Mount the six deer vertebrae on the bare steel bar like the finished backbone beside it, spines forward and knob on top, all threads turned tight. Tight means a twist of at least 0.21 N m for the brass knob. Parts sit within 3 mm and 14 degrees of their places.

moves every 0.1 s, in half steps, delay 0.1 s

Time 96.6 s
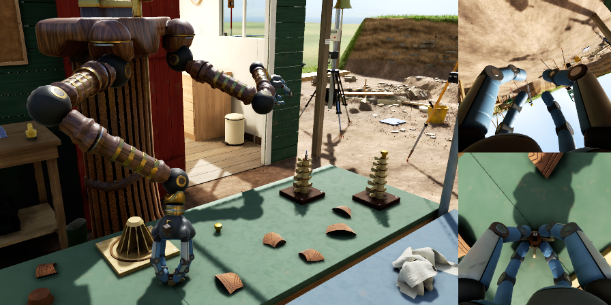C519 R458685503498590457432530567030t500478679i524500679m501528680r473499679e380557512 L583615838562564545430520568049t500534679i534500679m500466679r466500679e539595706

Rt500502499i496500498m499494498r506500498
Rt500505497i491500495m499488495r511500496
Rt500507495i486500493m500484492r515500493
Rr512502494
Rt500505497i490500495m500488494r509503496
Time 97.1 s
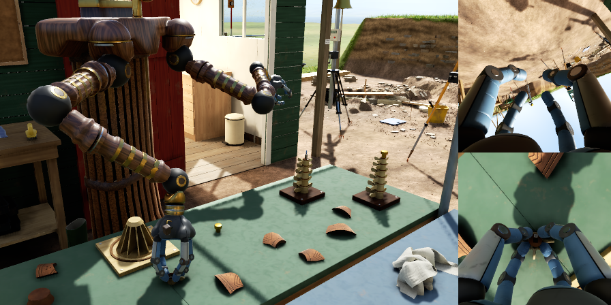C519 R458685503498590457432530567025t500481678i521500678m500526679r477498678e380557512 L583615838562564545430520568049t500534679i534500679m500466679r466500679e539595706

Rt500503498i493500496m500490495r506503497
hold
hold
R498484501
R499466504
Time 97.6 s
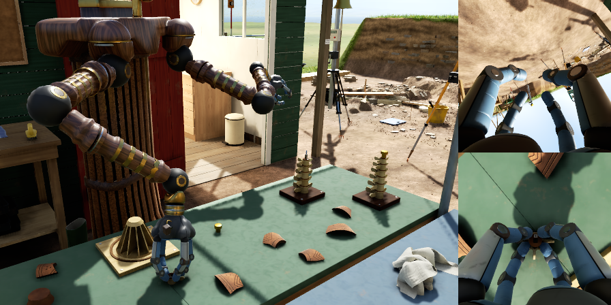C519 R458685503498590457432530567025t500481678i521500678m500525679r477499678e380557512 L583615838562564545430520568049t500534679i534500679m500466679r466500679e539595706

R511448519496498499500
R528438537489494500500
R548442562485492501500
R564452583484490502500t500505497i490501495m500488494r508504496
R573460593484488502500t500506497i489501495m500486493r509504496
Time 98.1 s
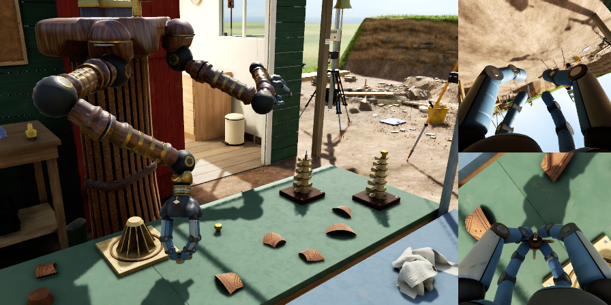C519 R466671513500587450429536561025t500481678i521500678m501525679r477499678e386551511 L582615838562564545430520568049t500534679i534500679m500466679r466500679e539595706

R574466595484488502500r510504495
R572468595485490501500i489501494
R572470595485488501500
R572474595485488501500
R574474595487488498500
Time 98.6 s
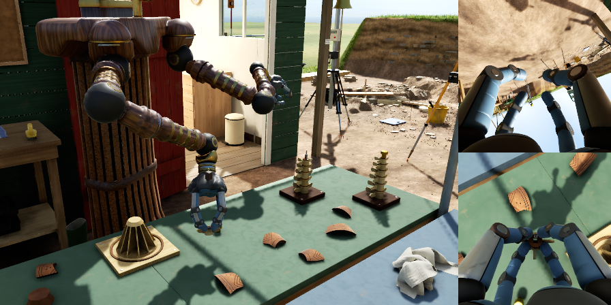C519 R487661538506579438423543547024t500481677i521500677m501525679r477499678e417555514 L583615838562564545430520568049t500534679i534500679m500466679r466500679e539595706

R574474595487488498500t500504498i491501496m500488494r508504497
R572474595489488500500t500502499i493501497m500490495r506504498
R572474593492488501500
R573474591494486500500m500488495
R573474591496486499500r506503497e598492567
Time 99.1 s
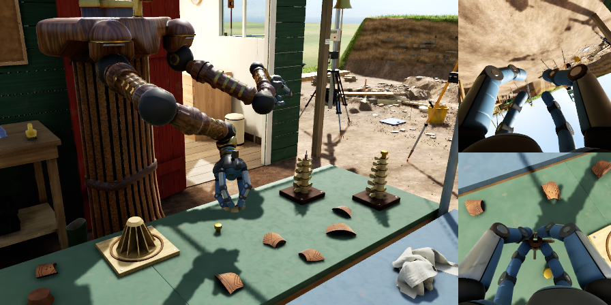C519 R508654563513572432418547534025t500481678i521500678m501526679r477500678e449561527 L583616838562564545430520568049t500534679i534500679m500466679r466500679e539595706

R570470590496486499500e612440583
R570468590500486500500e602424584
R572464589503486501500t500503499i492502496m499488494e575456573
R571464587505486502500t500504498i490502495m499487493r508503496e556480563
R569464586508486504500i492502496m499488494r506503497
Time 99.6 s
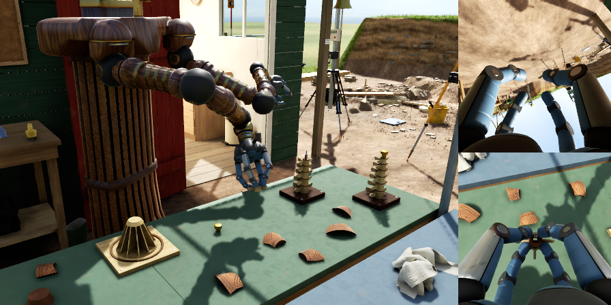C519 R530646588522571433414546522025t500481678i521500678m501525679r477499678e476550547 L583616838562564545430520568049t500534679i534500679m500466679r466500679e539595706

R569462586510486503500t500503498m499489494
R570460588510486503500
R571460587510486505500t500502499
R571462587513488506500
R571462585513488506500t500503499i491502496m499486494r507504497e534490560
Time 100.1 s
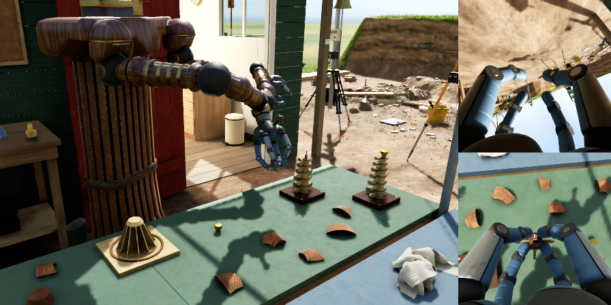C519 R550636613525578443410540515025t500481677i521500678m501526678r477499678e488547563 L583616838562564545430520568049t500534679i534500679m500466679r466500679e539595706

R569462586513488506500t500505498i490502495m499485493r509504496e530488561
R569464586515488505500t500506497i489502494m499484492r510504495e529492562
R571468587515488505500m499485492e527502565 Le501502497
R574466588515486507500e527500571
R571476585515488507500t500505498i489502495e528508579
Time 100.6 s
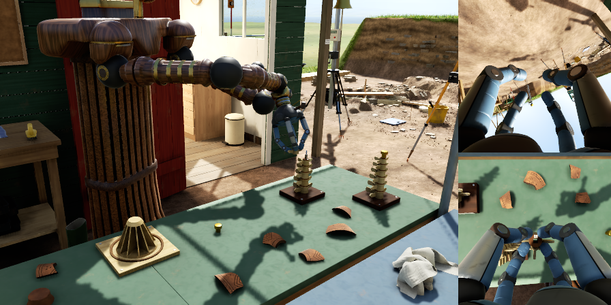C519 R571626638525586456406532509024t500481677i520500677m501525679r477500678e497544581 L583615838562564545430520568049t500534679i534500679m500466679r466500679e540596706

R564490577515488507500e524518574
R553500564513490506500e519520565
R531516538508494504500e512522545
R514520516504496499500e506516523
R503510503t500503498i491502495m500487493r508504496e500510506
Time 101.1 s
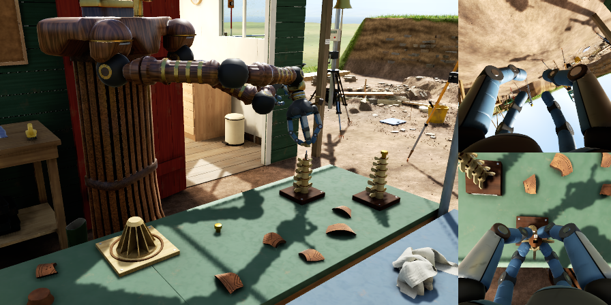C519 R586627655521592467403524505024t500481678i520500678m501525679r477500678e503547599 L583616838562564545430520568049t500534679i534500679m500466679r466500679e539595705

Rt500501499i493502497m500489495r506504498
hold
Rr506504497
Rm499487494
hold
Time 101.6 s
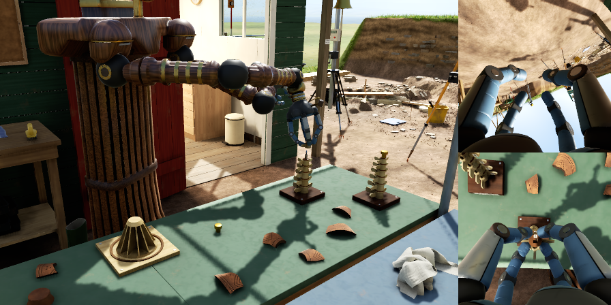C519 R586628656522592468403525504025t500481678i521500678m501526679r476500678e503548599 L583616838562564545430520568049t500534679i534500679m500466679r466500679e539595706

R497498497m499488494r506503497
R496498495
hold
hold
hold
R492502503503502501500
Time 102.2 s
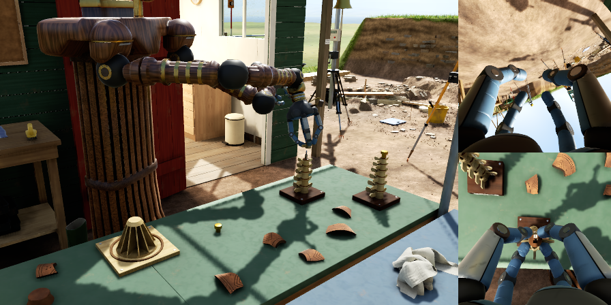C519 R586628655522592468403525504025t500480678i521500678m501525679r476500678e503548599 L583616838562564545430520568049t500534679i534500679m500466679r466500679e539595706

R489506504503504501500i493503497
R490510501
R494514500
R496516499
R496516499
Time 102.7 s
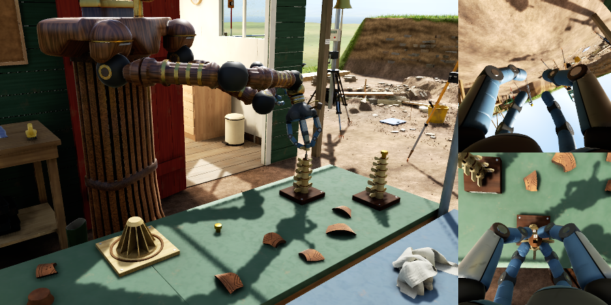C519 R585631656521592468403524506025t500480678i521500678m501525679r476500678e503550599 L583616838562564545430520568049t500534679i534500679m500466679r466500679e539595706

R497516499
R497516499
R496516499
R496516499
R497516499m499487494
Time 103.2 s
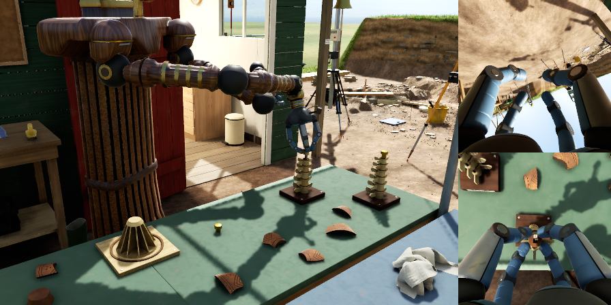C519 R585636656521592468403524506025t500480678i520501678m501525678r476500678e503553599 L583616838562564545430520568049t500534679i534500679m500466679r466500679e539595706

R497516499i494502497
R496514499m498488494
R496512499i495501498m499491496r505503498
R498508501t500501500i498501499m500497499r502501499
Rt500499500i501500500m500501500r499500500
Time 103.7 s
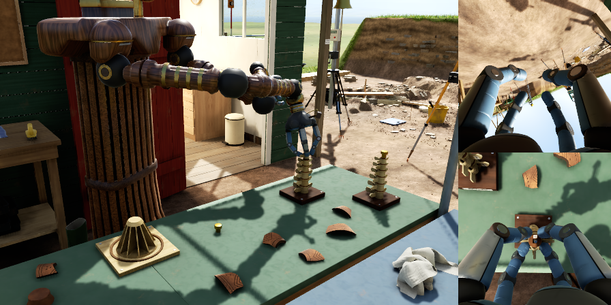C519 R584640656521592468403524506025t500480678i521501678m501525678r476499678e502556600 L583616838562564545430520568049t500534679i534500679m500466679r466500679e539595706

Ri501500500m500501500r498500500
Rt500498499i501500499m500502499r497501500
Rt500497500i502500499m499502500r497501500
Rt500492501i506500500m499506500r494501501
Rt500489501i512500500m498511500r492500500
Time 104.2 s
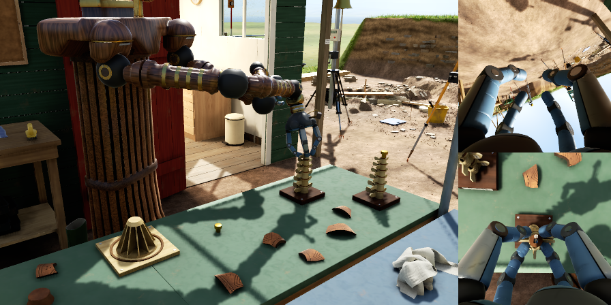C519 R585641656521592468403524506031t500477678i524501678m502528678r473500678e502556600 L583616838562564545430520568049t500534679i534500679m500466679r466500679e539595706

Ri509499501m499509501r494500501
Rm499503500r497500500
Rt500498500m500498500
Rm500497500
hold
Rr499500500
hold
R496494499e499494504
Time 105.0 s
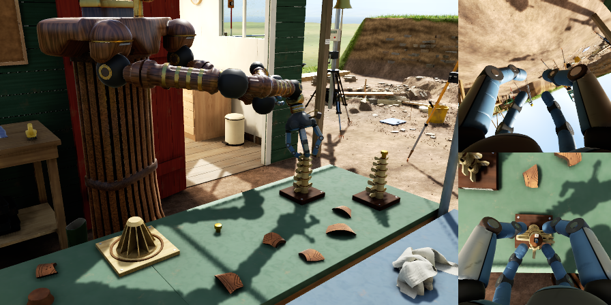C519 R585640656521592468403524506048t500467678i533500679m500534679r467500679e502556600 L583616838562564545430520568049t500534679i534500679m500466679r466500679e539595706

R491472505e503482508
R483448512e501472502
R465436508497500497500
R447438494492500494500t500502500i498500500m500498500r502500500
R427466469487500492500i497500499m500497499r503500499
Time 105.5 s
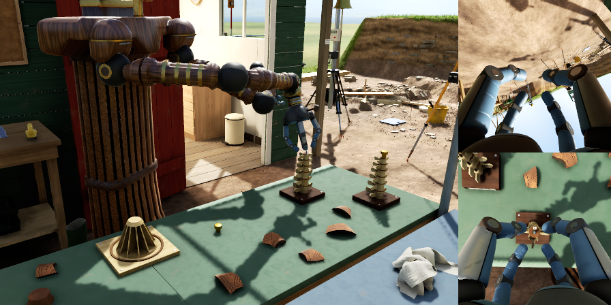C519 R580630658523591467404527505047t500467678i533500679m500534679r466500679e502548596 L583616838562564545430520568049t500534679i534500679m500466679r466500679e539595705

R412498451485500493500t500505498i492500497m500492497r508500497e486486448
R409518441485502493500t500499500i499500500m500499500r500501500e482490445
R411524441485502493500t500502499i497500499m500497499r503500499
R411526441487500492500t500499502i502500502m500502502r498500502
R411530441487500494500t500501500i499500500m500499500r502500500
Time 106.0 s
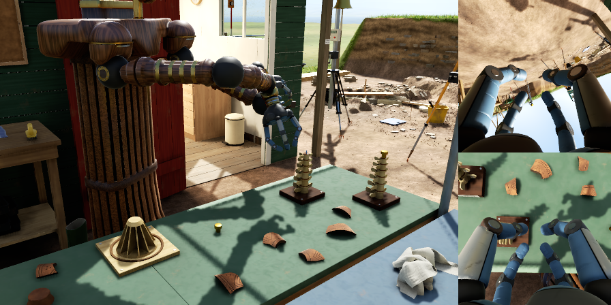C519 R559630646531584456406535502041t500469678i529500678m500529677r470500677e498545584 L583616838562564545430520568049t500534679i534500679m500466679r466500679e540596706

R416536437488502496500t500504498i493500497m500493497r507500497
R421540433t500500501i501500501m500501501r499500501
R428544428501502502500t500499501e468514435
R436544423506500506500i505500502
R438542420512500510500t500499500
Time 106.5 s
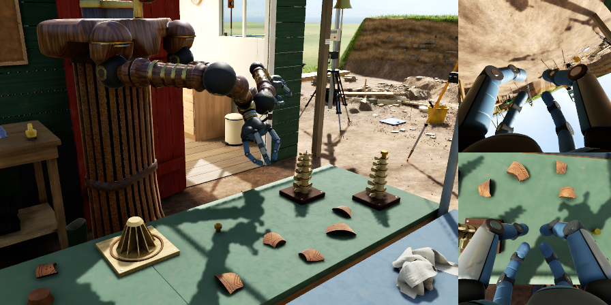C519 R538640628534580451408539499039t500470679i528500678m500529678r471500678e491548568 L583616838562564545430520568049t500534679i534500679m500466679r466500679e540595706

R438542420518500515500m500501500
R438538420521500516500
R434536422522500515500
R431536425522500515500
R431536425522500515500e396502416
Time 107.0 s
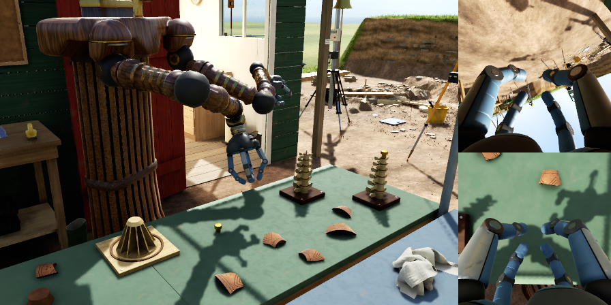C519 R520651607524591465404527504042t500469679i531500679m500531679r469500679e469552541 L583616838562564545430520568049t500534679i534500679m500466679r466500679e539595706

R429536427522500515500e393502426
R429536427522500515500
R429542427523500517500
R433546432523500517500
R446548443522502515500
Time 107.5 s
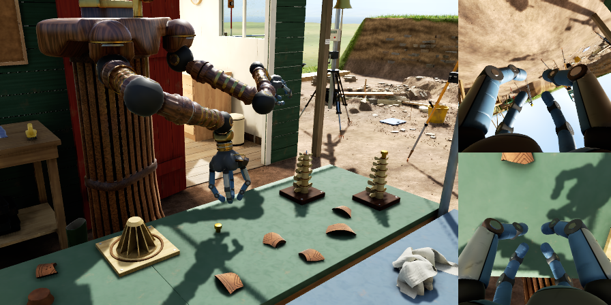C519 R501663588510598485401511508042t500469679i531500679m500531679r469500679e438553520 L583615838562564545430520568049t500534679i534500679m500466679r466500679e540595706

R459548455522502513500
R474540475513500508500
R488526491506500504500
R497512499501500502500
hold
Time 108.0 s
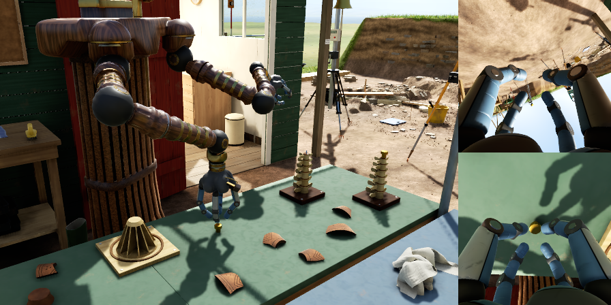C519 R491674579500600501400500509042t500469679i531500679m500531679r469500679e422558515 L583615838562564545430520568049t500534679i534500679m500466679r466500679e539595706

R499498503
hold
hold
hold
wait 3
R500518500
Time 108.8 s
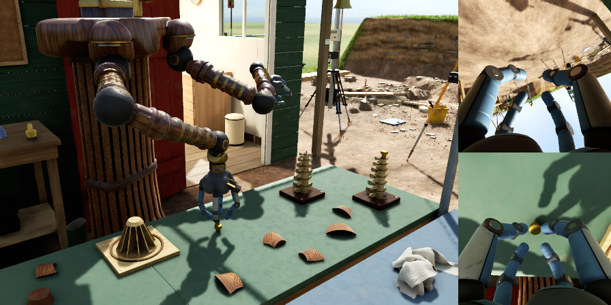C519 R491675579500600501400500509042t500469679i531500679m500531679r469500679e422558515 L583615838562564545430520568049t500534679i534500679m500466679r466500679e539595706

R500538500498500501500
R498540501
R498532501
R498522501
R498512501
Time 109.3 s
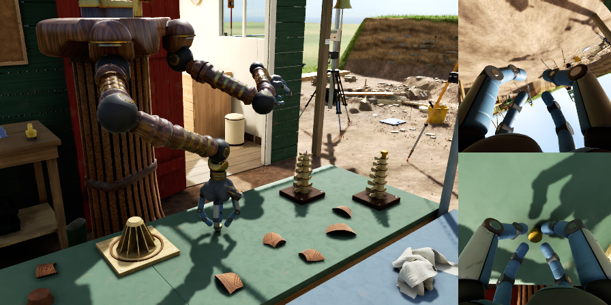C519 R491683579499600500400499509042t500469679i531500679m500531679r469500679e424564516 L583616838562564545430520568049t500534679i534500679m500466679r466500679e539595706

hold
R498502501
Rt500503500i498500500m500497500r503500500
Rt500505500i495500500m500495500r506500500
Rm500495500
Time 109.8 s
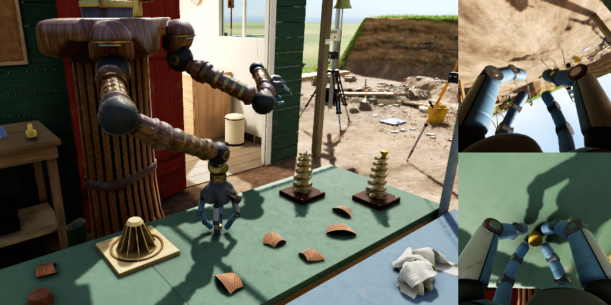C519 R491685579500600500400500509041t500470679i530500679m500530679r470500679e424565517 L583615838562564545430520568049t500534679i534500679m500466679r466500679e539595706

Rt500505500i495500500m500495500r506500500
Rt500505500i495500500m500495500r506500500
Rt500505500i495500500m500495500r506500500
Rt500505500i495500500m500497500r506500500
Rt500501500i498500499m500497499r503500499
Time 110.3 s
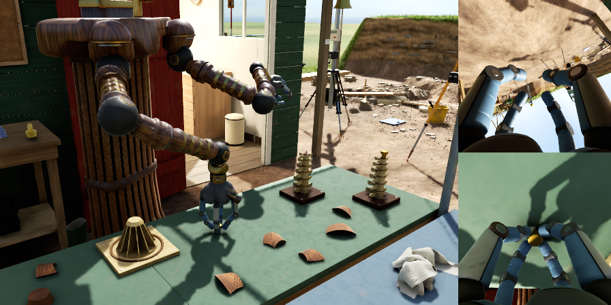C519 R491685579500600500400500509026t500478679i524500679m500524680r478500680e424565516 L583615838562564545430520568049t500534679i534500679m500466679r466500679e539595706

Rt500505497i491500495m500490495r510500494
Rt500510494i484500491m500483491r516500490
Rt500513493i480501489m500480489r520500488
Rt500512493
hold
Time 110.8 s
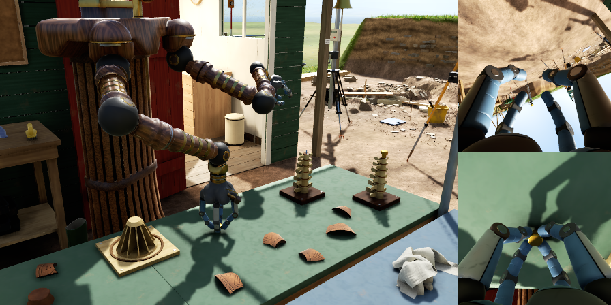C519 R491685579500600500400500509023t500480678i522500679m500522679r480500679e424565517 L583615838562564545430520568049t500534679i534500679m500466679r466500679e539595706

hold
R498482501
R499466503499498498500
R508448512494500494500
R523436524488500491500
